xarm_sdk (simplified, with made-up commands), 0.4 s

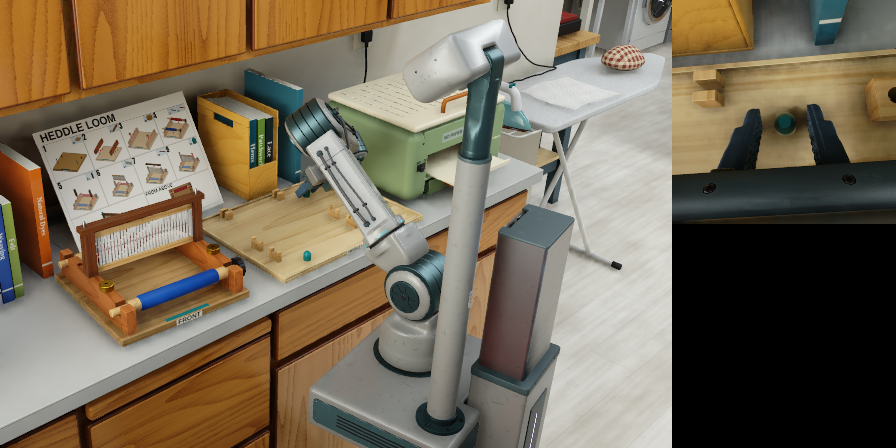R 594 -379 27, 64 -13 -76, -20 -98 0, 38. Base. Camera -546 1293 1017, 47 -75 -47, -83 -55 5
arm.set_servo_cartesian([594.3, -379.0, 27.0, -179.9, -40.8, -11.8])
arm.set_gripper_position(291)
base.move(0.0, 0.0, 0.0)

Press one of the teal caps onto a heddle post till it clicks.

arm.set_servo_cartesian([594.3, -379.4, 26.2, -180.0, -40.9, -11.8])
arm.set_gripper_position(0)
